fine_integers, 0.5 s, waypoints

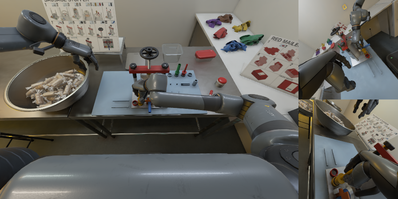R 469 54 131, 3 3 -100, 70 71 4, 5, tips 17 35 123, 24 55 124, 6 58 124, -14 43 56. L 547 297 274, 0 0 -100, -20 98 0, 25, tips 17 -18 124, 26 -75 125, 6 -44 75, -13 -40 66. Base. Head 0 58. Camera 119 0 654, 52 0 -85, -1 -100 0
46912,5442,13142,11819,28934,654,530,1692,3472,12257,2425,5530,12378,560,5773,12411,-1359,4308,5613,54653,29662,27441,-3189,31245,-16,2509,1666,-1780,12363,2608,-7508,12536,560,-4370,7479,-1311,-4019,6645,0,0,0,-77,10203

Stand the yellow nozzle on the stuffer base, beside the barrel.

46854,5439,12082,11811,28905,769,0,1865,4765,11815,2424,5107,12236,560,5079,12104,-1348,4312,5605,54611,29593,27484,-3189,31242,-10,2565,1673,-1788,12365,2562,-7519,12534,560,-4424,7468,-1330,-4054,6685,2,-1,-3,-83,10196
